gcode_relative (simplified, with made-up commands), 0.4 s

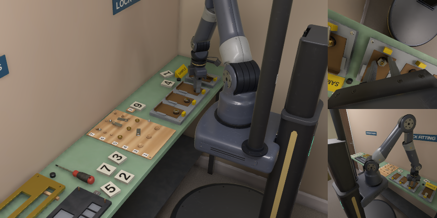R 325 -251 29, 0 1 -100, -63 78 1, 32. Base. Camera -260 1253 1008, 37 -74 -57, -89 -46 2

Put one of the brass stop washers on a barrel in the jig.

G91 G1 X7.1 Y25.3 Z21.4 A0.1 B-0.1 C7.4 S29.2
